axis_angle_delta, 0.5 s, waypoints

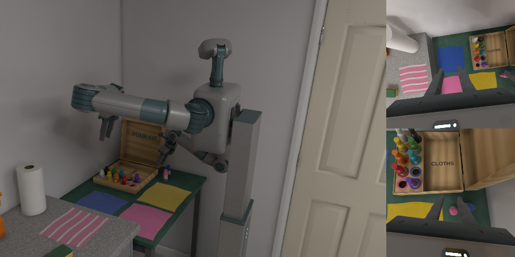R 477 -303 118, 42 -7 -91, -20 -98 -1, 42. L 591 124 431, 26 0 -97, -1 -100 0, 42. Base. Camera -364 1467 1073, 31 -89 -34, -93 -35 6

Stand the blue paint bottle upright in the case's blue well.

right position: -3.1 -8.0 -4.2; rotation: -0.16 0.08 -0.98 3.8
left position: 0.0 -0.1 0.0
base: 0.0 0.0 0.0
